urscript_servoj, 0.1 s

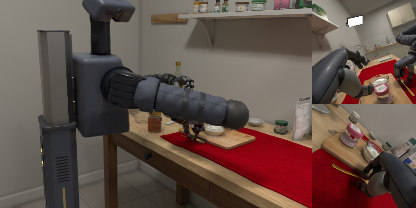R joints 77 30 -104 131 13 -84 95, 454 -14 783, 30 8 -95, 92 25 31, 5, tips 16 33 124, 16 61 126, 6 44 74, -10 41 65, -22 39 59. L joints 53 56 -49 82 -24 67 112, 531 197 934, -9 -80 -59, -28 59 -76, 50, tips 15 -15 125, 24 -79 125, 6 -79 126, -10 -40 66, -22 -39 60. Torso joints 555. Base. Camera -241 -1083 1230, 42 88 -23, 91 -43 2
servoj([1.3490, 0.5239, -1.8099, 2.2789, 0.2299, -1.4647, 1.6580]) # right
rq_move(242) # right
set_thumb([0.016, 0.033, 0.124]) # right
set_index([0.016, 0.061, 0.126]) # right
set_middle([0.006, 0.044, 0.074]) # right
set_ring([-0.010, 0.041, 0.065]) # right
set_little([-0.022, 0.039, 0.059]) # right
servoj([0.9193, 0.9853, -0.8636, 1.4322, -0.4148, 1.1710, 1.9499]) # left
rq_move(123) # left
set_thumb([0.015, -0.015, 0.125]) # left
set_index([0.024, -0.079, 0.125]) # left
set_middle([0.006, -0.079, 0.126]) # left
set_ring([-0.010, -0.040, 0.066]) # left
set_little([-0.022, -0.039, 0.060]) # left
set_torso([0.555])
set_base([0.000, 0.000, 0.0000])

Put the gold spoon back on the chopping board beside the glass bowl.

servoj([1.3733, 0.5272, -1.7727, 2.2529, 0.3659, -1.4270, 1.6088]) # right
rq_move(241) # right
set_index([0.016, 0.062, 0.125]) # right
set_ring([-0.010, 0.040, 0.066]) # right
set_little([-0.022, 0.040, 0.059]) # right
rq_move(124) # left
set_little([-0.021, -0.039, 0.060]) # left
set_base([0.000, 0.000, 0.0001])
